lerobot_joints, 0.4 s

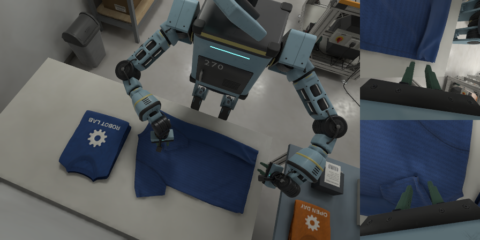R joints 69 36 -81 96 -117 80 32, 454 -168 69, 8 3 -100, 47 -88 1, 39. L joints 68 54 -82 74 -73 91 -69, 376 359 68, -47 -35 -81, -86 -1 51, 27. Torso joints 515. Base. Camera 774 13 1159, -41 -12 -91, -37 93 4
{"right_j1.pos": 68.5, "right_j2.pos": 35.8, "right_j3.pos": -80.8, "right_j4.pos": 95.9, "right_j5.pos": -117.4, "right_j6.pos": 80.1, "right_j7.pos": 31.7, "right_grip.pos": 36, "left_j1.pos": 67.9, "left_j2.pos": 54.2, "left_j3.pos": -82.1, "left_j4.pos": 73.7, "left_j5.pos": -73.0, "left_j6.pos": 90.8, "left_j7.pos": -68.8, "left_grip.pos": 25, "t1.pos": 515.3, "forward.pos": 0.0, "left.pos": 0.0, "turn_left.pos": 0.0}

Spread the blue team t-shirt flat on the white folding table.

{"right_j1.pos": 68.7, "right_j2.pos": 35.8, "right_j3.pos": -80.6, "right_j4.pos": 96.0, "right_j5.pos": -117.3, "right_j6.pos": 80.3, "right_j7.pos": 31.8, "right_grip.pos": 36, "left_j1.pos": 68.1, "left_j2.pos": 54.2, "left_j3.pos": -82.1, "left_j4.pos": 73.8, "left_j5.pos": -73.0, "left_j6.pos": 90.9, "left_j7.pos": -68.7, "left_grip.pos": 25, "t1.pos": 515.1, "forward.pos": -0.2, "left.pos": 0.0, "turn_left.pos": 0.0}
